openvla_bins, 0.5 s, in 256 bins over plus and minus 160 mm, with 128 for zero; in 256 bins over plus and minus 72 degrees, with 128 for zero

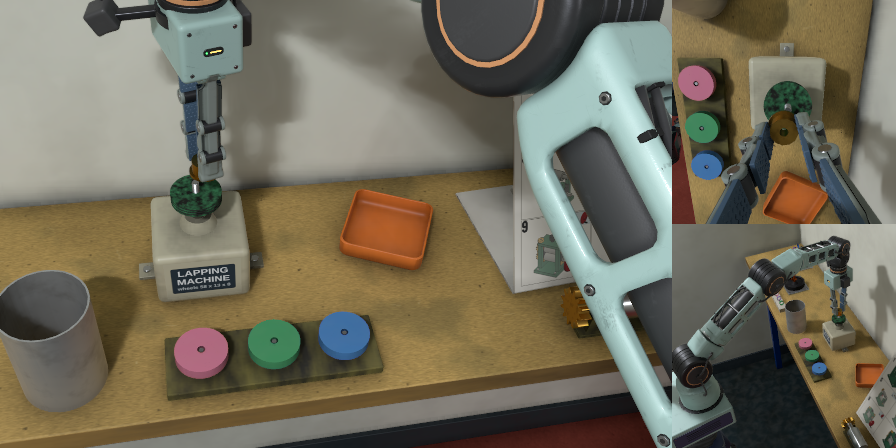R -143 -78 778, -8 70 71, -46 -66 60, 26. Base. Camera 697, 8 -70 -71

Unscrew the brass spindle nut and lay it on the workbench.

189 168 152 126 150 149 27 128 128 128
